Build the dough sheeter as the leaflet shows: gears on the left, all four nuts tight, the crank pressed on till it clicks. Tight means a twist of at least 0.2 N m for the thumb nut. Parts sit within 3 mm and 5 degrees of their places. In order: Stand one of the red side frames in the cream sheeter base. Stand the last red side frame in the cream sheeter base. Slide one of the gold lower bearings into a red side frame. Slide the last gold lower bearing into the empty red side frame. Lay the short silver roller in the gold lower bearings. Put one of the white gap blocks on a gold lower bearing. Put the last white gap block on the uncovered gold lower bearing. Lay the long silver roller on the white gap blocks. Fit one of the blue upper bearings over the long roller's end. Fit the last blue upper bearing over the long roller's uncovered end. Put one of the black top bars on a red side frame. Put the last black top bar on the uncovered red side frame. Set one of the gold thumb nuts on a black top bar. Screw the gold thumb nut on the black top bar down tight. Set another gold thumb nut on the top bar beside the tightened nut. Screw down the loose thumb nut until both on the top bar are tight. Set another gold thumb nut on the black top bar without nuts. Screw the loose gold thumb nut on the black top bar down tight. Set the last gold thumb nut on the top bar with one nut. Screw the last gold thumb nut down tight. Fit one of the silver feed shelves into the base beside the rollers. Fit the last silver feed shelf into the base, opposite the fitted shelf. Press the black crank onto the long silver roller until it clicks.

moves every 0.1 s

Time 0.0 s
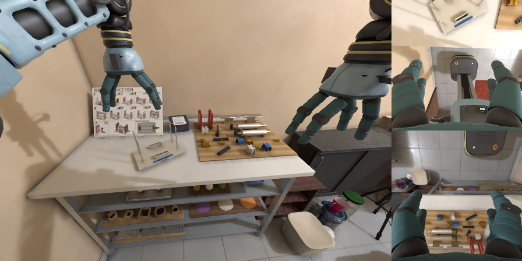C531 R570538309500600500401500489111t519434631i519566631m481566631r481434631e610519255 L456532337500600500599500511112t519566631i519434631m481434631r481566631e432513274 E493531

R499499499 L499500498
R499497499 L499498498
R499492499e499493501 L499493498e501494501
R499485498e500485501 L499485499e501486501
R499476498e500476501 L499476499e501477501
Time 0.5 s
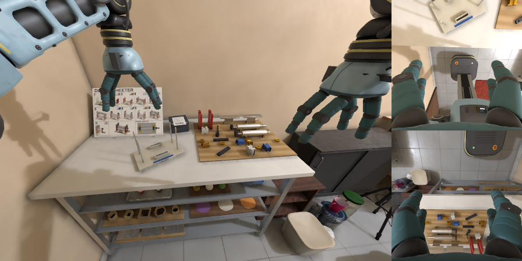C531 R570538309500600500401500489111t519434631i519566631m481566631r481434631e609519255 L456532337500600500599500511112t519566631i519434631m481434631r481566631e432513274 E493531

R499469498e499470501 L499468499e504473502
R499464499e497467501 L499464498e508470501
R499465499e497467501 L499465498e507470501
R499466499e498468501 L499467498e506470500
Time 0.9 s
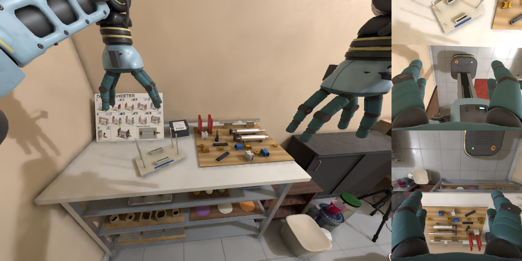C531 R570537309500600500401500489111t519434631i519566631m481566631r481434631e609519255 L456531337500600500599500511112t519566631i519434631m481434631r481566631e433513274 E493531

R499469499e499470501 L499469499e504471501
R499470499e500470501 L499471499e501472501
R499470499e500470501 L499471499e500472501
R499471498e500470500 L499471498e499472501
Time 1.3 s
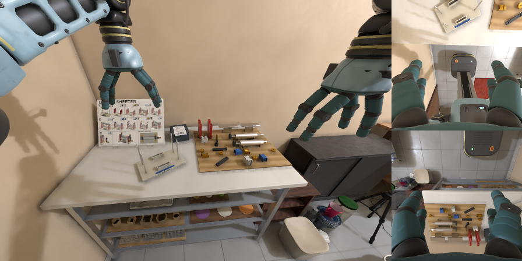C531 R570537309500600500401500489111t519434631i519566631m481566631r481434631e609519255 L456531337500600500599500511112t519566631i519434631m481434631r481566631e434513274 E493531

R499470498e500470500 L499471498e500472501
R499470498e500471501 L499471498e500472501
R499473499e500472501 L499473498e497473501
R499479499e502475501 L499479498e493474501
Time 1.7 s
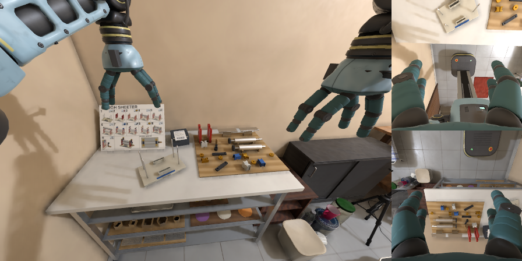C531 R570537309500600500401500489111t519434631i519566631m481566631r481434631e609518255 L456531337500600500599500511112t519566631i519434631m481434631r481566631e433512274 E493531

R499487499 L499487499
hold
hold
L499499498
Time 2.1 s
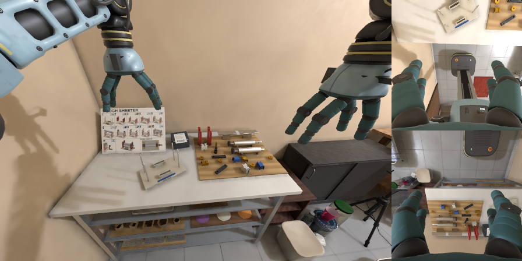C531 R570538309500600500401500489111t519434631i519566631m481566631r481434631e610520255 L456532337500600500599500511112t519566631i519434631m481434631r481566631e432513274 E493531

hold
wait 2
B500497500
B500486500
B499473500
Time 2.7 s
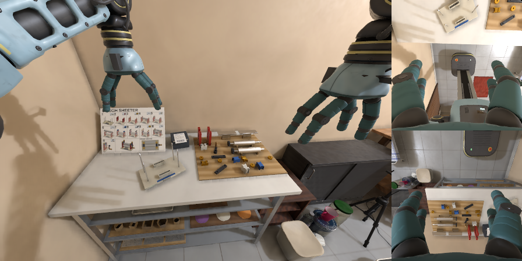C531 R570538309500600500401500489111t519434631i519566631m481566631r481434631e612519255 L456532337500600500599500511112t519566631i519434631m481434631r481566631e434513274 E493531

B499464500
B499465500
B500476500
hold
